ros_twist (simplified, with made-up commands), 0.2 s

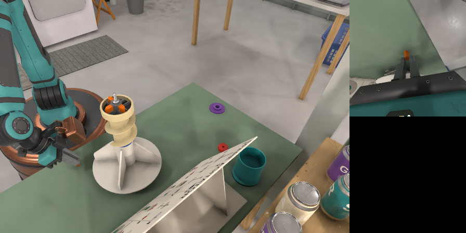R 544 -234 29, 33 41 -85, -77 63 1, 11. Base. Camera 1092 -475 724, -39 61 -69, 84 55 2

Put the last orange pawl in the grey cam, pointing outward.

twist: {linear: {x: 0.000, y: 0.002, z: 0.076}, angular: {x: -0.01, y: -0.01, z: -0.02}}
gripper: {position: 0.010}
cmd_vel: {linear: {x: 0.000, y: 0.000}, angular: {z: 0.00}}
